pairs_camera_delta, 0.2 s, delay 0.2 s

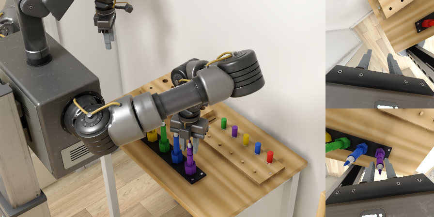R 86 127 1734, 5 77 63, 92 21 -32, 28. L -197 -248 2024, 5 77 64, -11 64 -76, 45. Base. Camera 1316, -5 -77 -64

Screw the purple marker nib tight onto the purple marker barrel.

R: position x=+1 y=+0 z=-1 rotation rx=-2.1 ry=-38.2 rz=-31.3 | L: position x=+0 y=+0 z=+0 | base forward=+0 left=+0 turn_left=+0.0
